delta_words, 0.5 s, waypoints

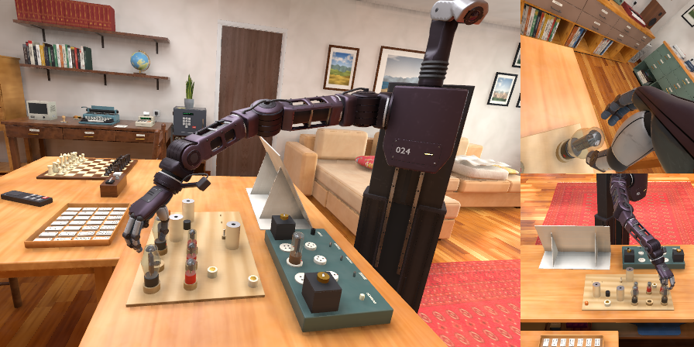R -210 330 541, 0 100 0, -64 0 -77, 43, tips 12 11 105, 20 67 106, 5 67 106, -8 34 55, -18 33 50. Base. Camera 1259, 2 28 96, 100 -8 0

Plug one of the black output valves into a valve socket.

R down 22 tipaway 0 close 14t500507500i500492500m500491500l500500500 B500500500
